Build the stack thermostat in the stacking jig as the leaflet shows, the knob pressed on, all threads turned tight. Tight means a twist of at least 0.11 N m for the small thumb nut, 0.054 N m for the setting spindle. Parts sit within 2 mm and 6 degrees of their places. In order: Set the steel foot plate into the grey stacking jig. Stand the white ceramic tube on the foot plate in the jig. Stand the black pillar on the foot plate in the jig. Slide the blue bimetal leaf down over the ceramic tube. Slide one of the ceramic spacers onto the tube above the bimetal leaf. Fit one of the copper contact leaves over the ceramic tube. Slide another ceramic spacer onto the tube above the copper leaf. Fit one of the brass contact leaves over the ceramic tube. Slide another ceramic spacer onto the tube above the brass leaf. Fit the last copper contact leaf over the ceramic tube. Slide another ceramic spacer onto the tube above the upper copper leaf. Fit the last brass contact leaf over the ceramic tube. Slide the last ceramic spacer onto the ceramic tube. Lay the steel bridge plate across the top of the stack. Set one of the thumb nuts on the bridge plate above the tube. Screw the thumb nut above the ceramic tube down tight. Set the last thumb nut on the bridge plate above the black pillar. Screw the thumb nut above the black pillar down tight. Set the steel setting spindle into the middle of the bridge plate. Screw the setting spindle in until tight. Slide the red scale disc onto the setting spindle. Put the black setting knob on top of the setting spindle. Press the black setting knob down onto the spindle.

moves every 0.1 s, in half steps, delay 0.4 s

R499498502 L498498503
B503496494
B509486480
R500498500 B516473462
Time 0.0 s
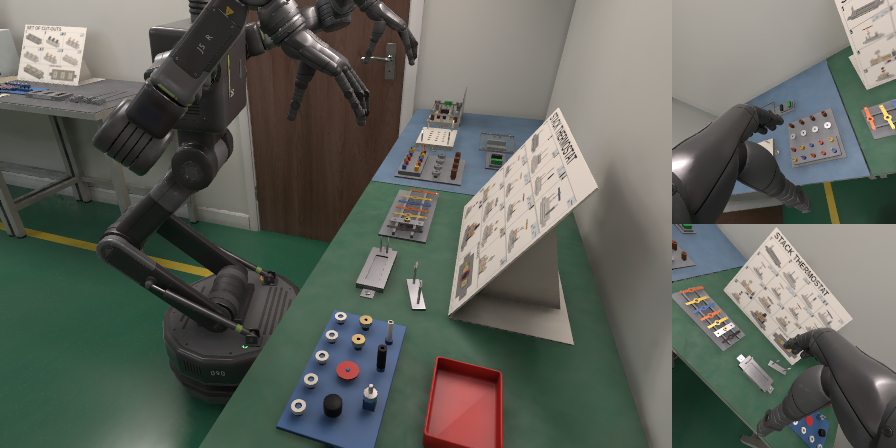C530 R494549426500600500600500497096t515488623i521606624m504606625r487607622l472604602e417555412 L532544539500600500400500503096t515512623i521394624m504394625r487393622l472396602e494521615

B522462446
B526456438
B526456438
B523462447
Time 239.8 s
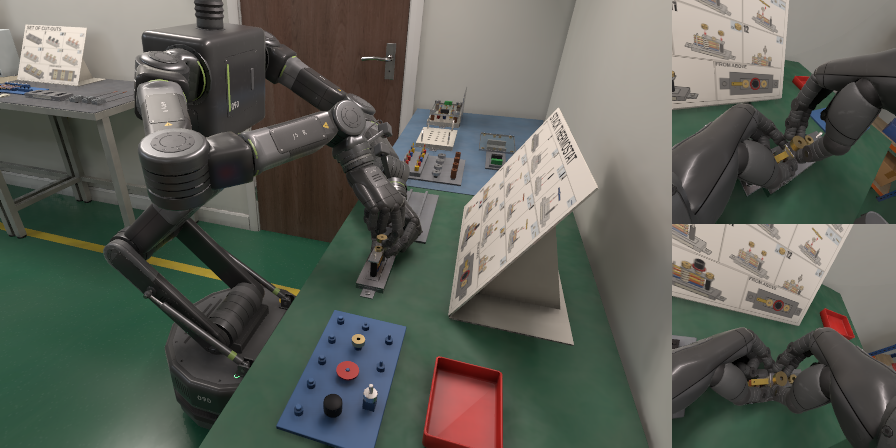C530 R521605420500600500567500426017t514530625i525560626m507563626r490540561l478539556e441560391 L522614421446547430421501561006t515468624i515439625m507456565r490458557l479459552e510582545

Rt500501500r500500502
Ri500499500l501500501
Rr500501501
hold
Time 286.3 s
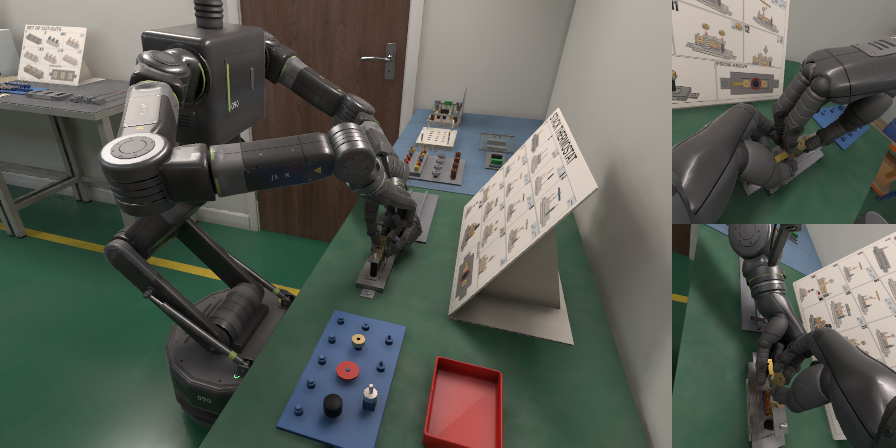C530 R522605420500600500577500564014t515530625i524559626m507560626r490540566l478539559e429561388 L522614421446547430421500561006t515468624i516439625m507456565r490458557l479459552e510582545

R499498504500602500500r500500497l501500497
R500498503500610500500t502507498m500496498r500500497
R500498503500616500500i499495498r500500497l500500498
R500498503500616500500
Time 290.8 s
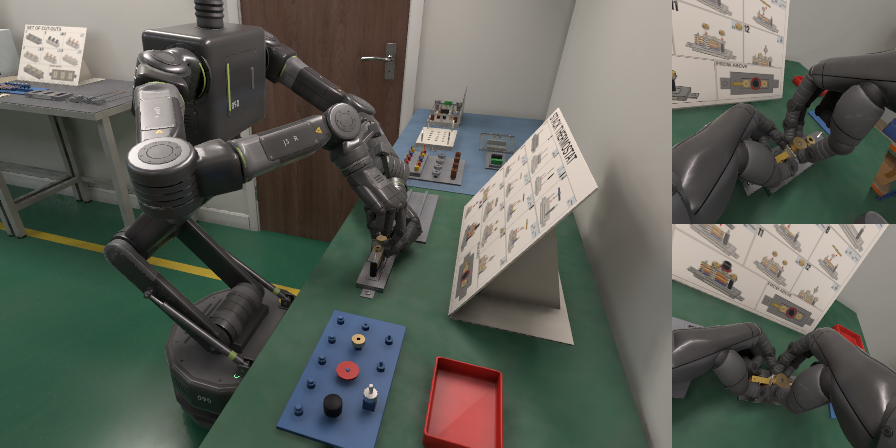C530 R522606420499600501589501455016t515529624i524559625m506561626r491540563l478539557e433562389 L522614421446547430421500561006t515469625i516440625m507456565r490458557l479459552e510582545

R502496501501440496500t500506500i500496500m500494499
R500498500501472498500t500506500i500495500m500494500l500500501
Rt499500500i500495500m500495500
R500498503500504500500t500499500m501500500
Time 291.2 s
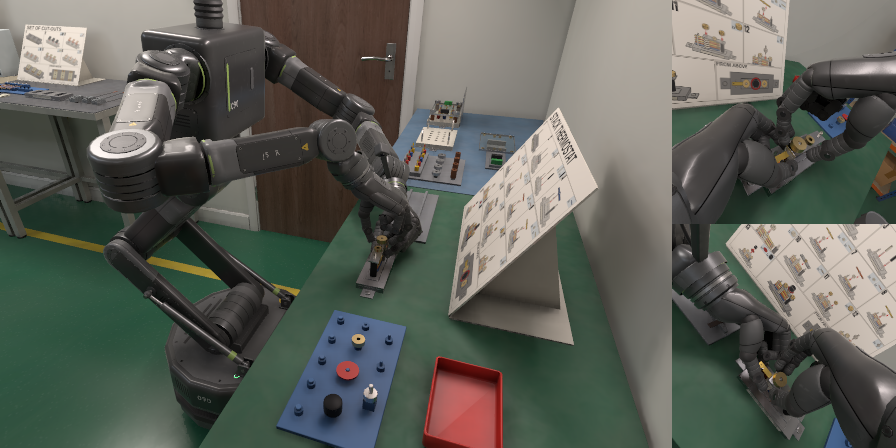C530 R521606421499600500598501521022t515527624i524564625m506564626r491540565l479539559e426558387 L522614421446547430421500561006t515468625i516439625m507456565r490458557l479459552e510582545

R500498503500530500500
R499500502500560500500t500507498i500499499m500497499
R498498503500580500500t501513497i499498499m499495498r499500498l500500498
R499498502500584500500t501514496i499497498m499493497r500500497
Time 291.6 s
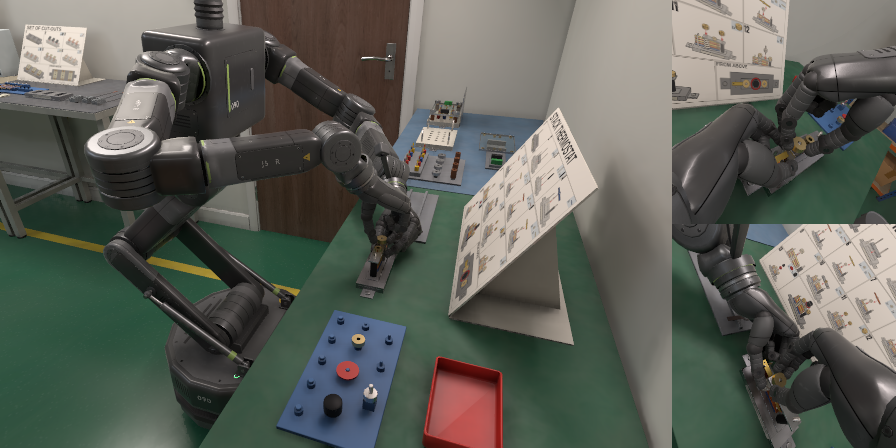C530 R522606420500600500595500533014t515529625i524558626m506559626r491540565l479539560e426558387 L522614421446547430421501561006t515468625i516439625m507456565r490458557l479459552e510582545

R500498503500584500500i499496498r500500497l501500497
R500498503500584500500t501511497m500492497r500500497
R500496503500584500500r500500497l501501498e553512519 Lt501492498
R499496504500578500500t502511497r500500497l500500498
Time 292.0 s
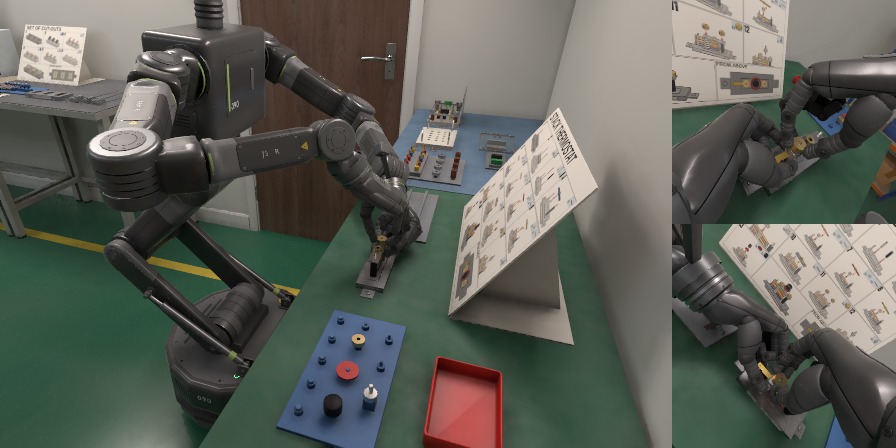C530 R522606420499600500599501488012t515532624i524557625m506559626r490540564l479539558e427559387 L522614421446547430421501561006t515469625i516440625m507456565r490458557l479459552e510582545

R498498503498552499500
R498498503500524500500t504511497r500501497l500500498
hold
R496498502500502503500i500499500l500501498
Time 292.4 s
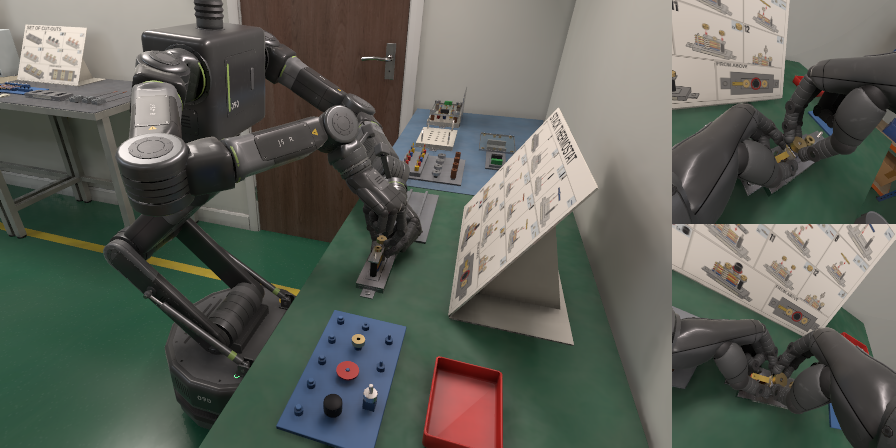C530 R522606421500600501579501439012t513531624i523556624m507561627r490540560l479540555e437561390 L522614421446547430421500561006t516468625i516440625m507456565r490458557l479459552e510582545

Rt505511497m498489495r499501498l500501498
Rt503511497i499497499m498490496
R497500500
Rt502510497i499498499m499491496r500501500
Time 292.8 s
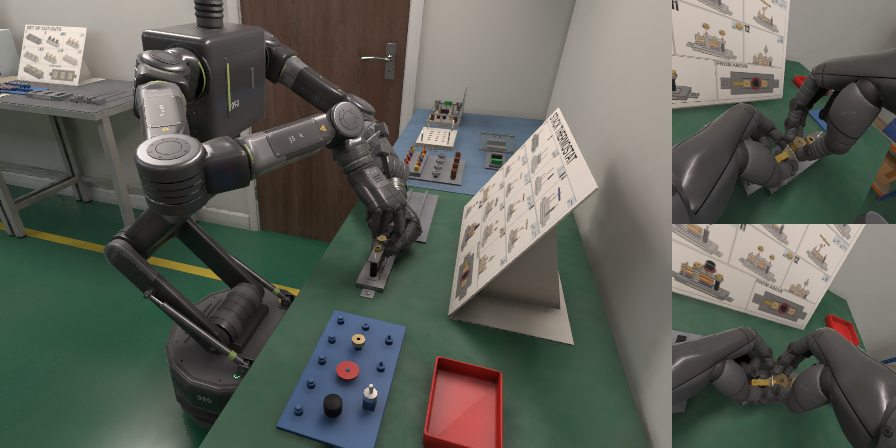C530 R522606421501600501572500431012t513532624i523556624m507562627r491541558l479540553e439562391 L522614421446547430421500561006t516468625i516440625m507456565r490458557l479459552e510582545

R497498500t502504499i500503500m499496497r500500503l500500503
R496496499502474501500t501498500i501509501m500502498r500499508l501498507
R496496499502430501500t501496500i501510501m500504498r500499506
R496496499500396500500t501495501l500500503
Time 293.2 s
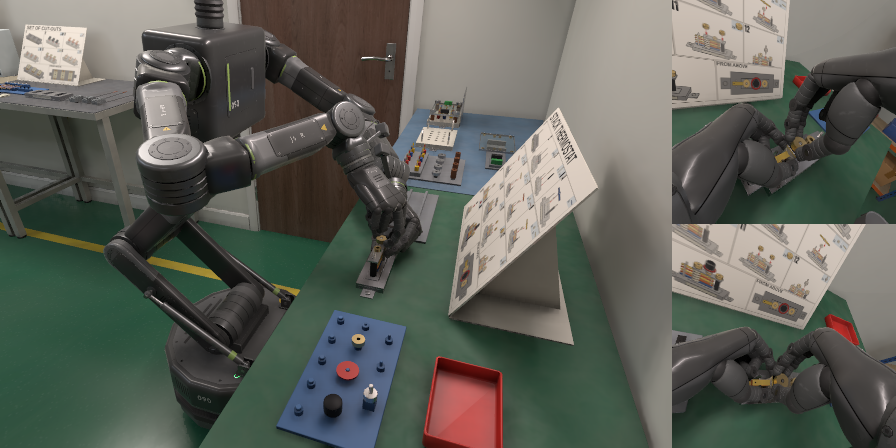C530 R522606421501600500572500431012t514532624i523555624m507562627r490542556l478541552e439562391 L522614421446547430421500561006t516468625i516440625m507456565r490458557l479459552e510582545

R496498502498388499500r500500502l500500502e432470475
R499498502500398497500t500504500i500497500m500497500r500499503
R502496501501434498500t500507499i500496500m500496500
R503498502501470498500i500495500m500496500
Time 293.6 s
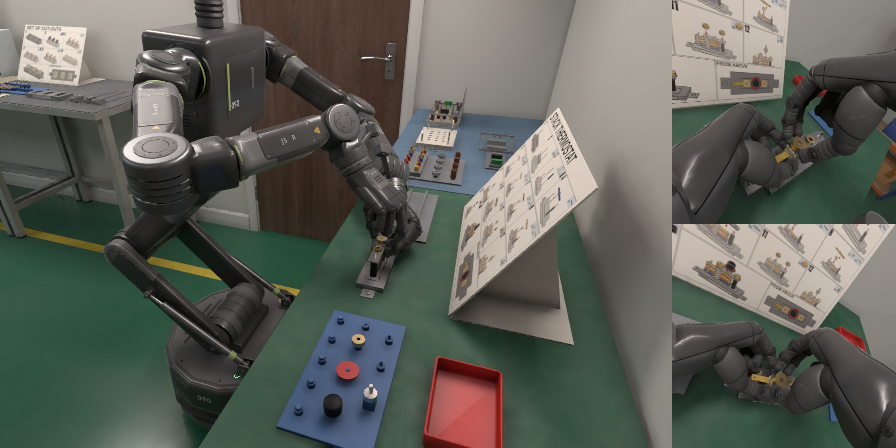C530 R521606420499600501592501460022t515528624i524565625m507566625r490541563l479539558e431560388 L522614421446547430421500561005t516468625i516439625m507456565r490458557l479459552e510582545

R500498503501492498500t500504500i500495500m500496500
Rt500499500i500495500m500496500
Ri500495500m499500500
R499498502500504500500i500495500
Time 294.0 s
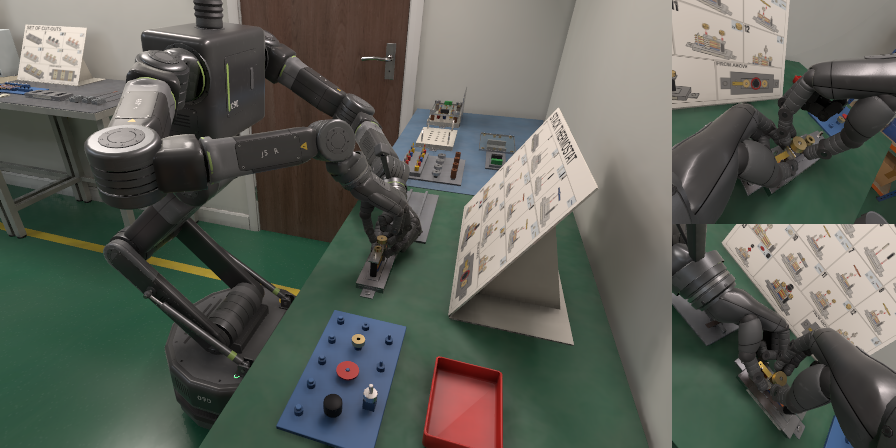C530 R521606420499600500600501506016t515532624i524562625m507563625r490540566l479539560e426557387 L522614421446547430421500561005t516468625i516439625m507456565r490458557l479459552e510582545

R499498502500522500500t501512497i499496498m500495498r500501499l500500499
R499498504500542500500t502521494i498493497m500491497r500500497l501500497
R499498504500554500500t501514496i498495498m500494498e519502504
R501498506500558500500t502515495i498493497m499493497r500500497l501501497
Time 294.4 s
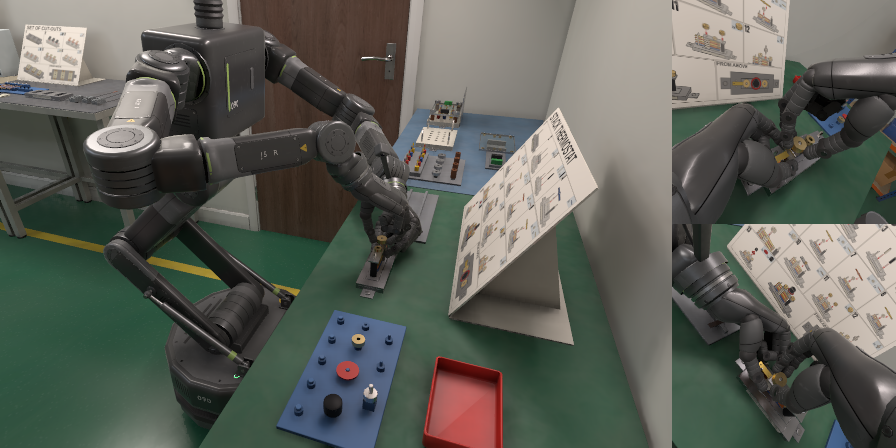C530 R521606420500600501600500507015t515530625i524558626m506561625r490540566l479539560e426557386 L522614421446547430421500561005t516468625i516439625m507456565r490458557l479459552e510582545

R502498504500560500500t504518494i498492497m499491496r500500497l501501497
R500498503500560500500t506520493i498491496m500489495r500500497
R502496501498560499500t508523491i497491496m500487494r500500497l500500498
R502496501497556500500t509525490i497491496m500485493r500501497l500500498
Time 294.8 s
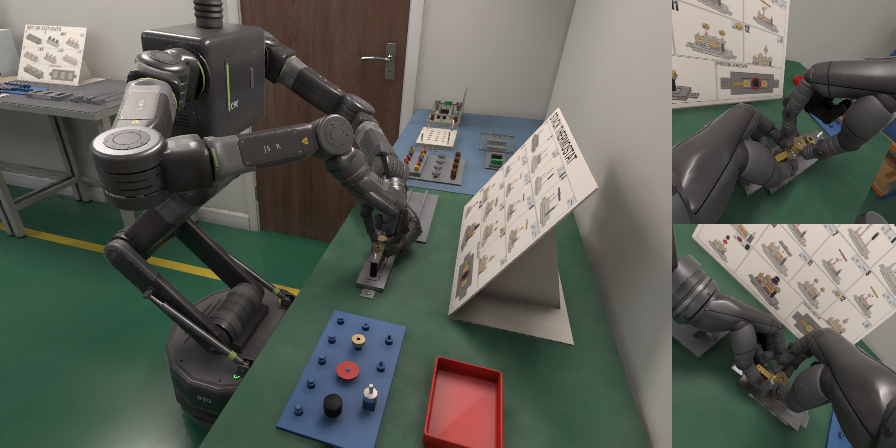C530 R521606421500600501598500481011t513533624i524557625m506561625r490540563l479539557e427558387 L522614421446547430421500561005t516468625i516439625m507456565r490458557l479459552e510582545

R500498503499538502500t509526489m499483492l500500498
Rr500501498l500501498
Rt509526489m498482491 Lt499492498
R497498500
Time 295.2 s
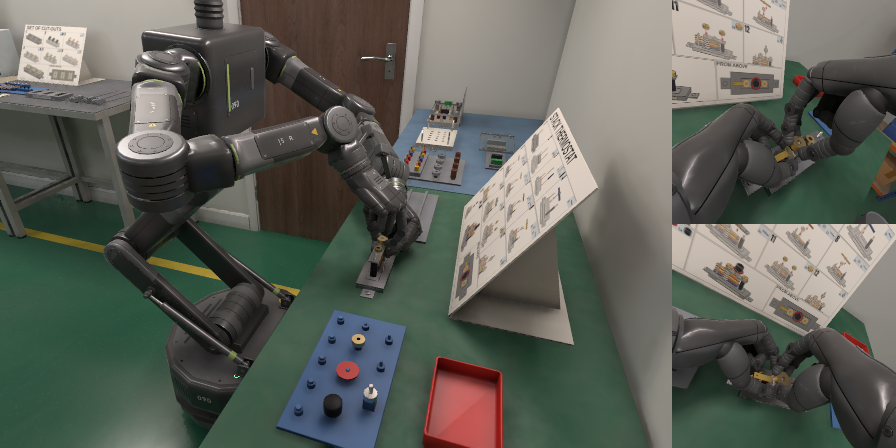C530 R522606421501600501584500445009t512534624i524555624m506562626r490540559l479540554e434560389 L522614421446547430421501561006t516468625i516439625m507456565r490458557l479459552e510582545

Rt501523491m499480490r499501499l500501499 L500496503
Rt498517493i499493497
Rt498519491m501485493r500501499
hold
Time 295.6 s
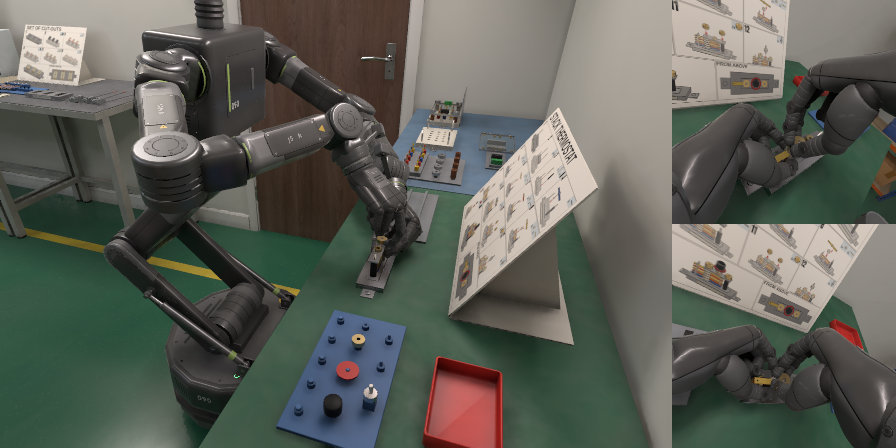C530 R522606421500600501577500436002t520540622i523551623m505562626r490541557l479541551e438561391 L522614421446547430421501561005t516468625i516439625m507456565r490458557l479459552e510582545

Rt498518492r500501500
Rt496510496i499498499m500491496r500500502l500499501
R496498499500490500500t495495501i500507502m500500499r500499503l500499503
R492496497500454500500t494486502i501513502m501505500r500499506l501498505
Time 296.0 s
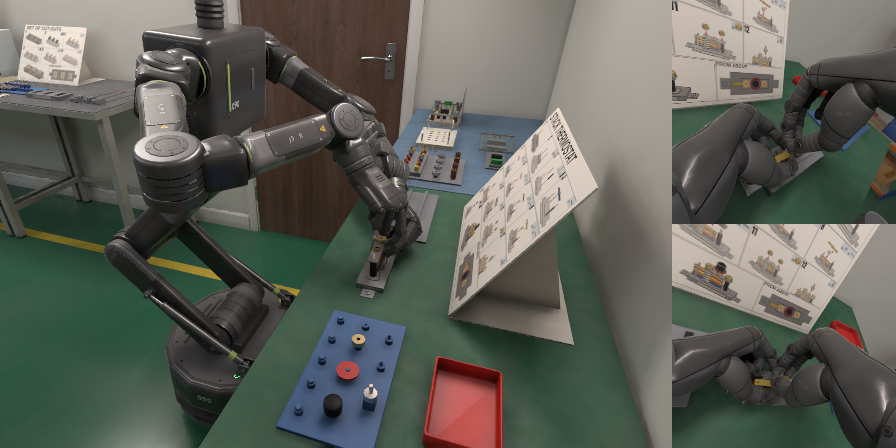C530 R523606421500600501577500436000t521542622i524552623m505560625r490542556l478542551e438561391 L522614421446547430421501562006t515468625i516440625m507456565r490458557l479459552e510582545

R492494494499414502500t493485502i501512501m501506500r500499505e433474474
R492496494499394502500t492486502i500507501m501505501e429474476
R498496499501394498500t496498501i499499500m500499500r500499504l500500504e450470484
R500498503502426497500t500507500i499496500m500495500
